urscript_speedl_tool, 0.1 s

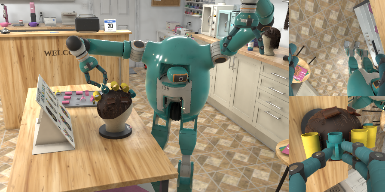R -206 444 1419, 49 86 15, 82 -52 23, 14, tips 0 -16 146, 12 15 147, -12 15 147. L 407 226 1217, 0 100 0, -97 0 23, 126, tips 0 75 145, 12 -74 147, -12 -74 147. Base. Camera 722, 1 34 94, 100 -2 0

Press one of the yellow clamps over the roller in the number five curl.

speedl(in_tool([0.084, -0.052, -0.094, -0.24, -0.01, -0.11]), a=5) # right
rq_move(187) # right
set_thumb([0.000, 0.000, 0.000]) # right
set_index([0.000, 0.000, 0.000]) # right
set_middle([0.000, 0.000, 0.000]) # right
speedl(in_tool([0.000, 0.000, 0.000, 0.00, 0.00, 0.00]), a=5) # left
rq_move(0) # left
set_thumb([0.000, 0.000, 0.000]) # left
set_index([0.000, 0.000, 0.000]) # left
set_middle([0.000, 0.000, 0.000]) # left
set_base([0.000, 0.000, 0.00])
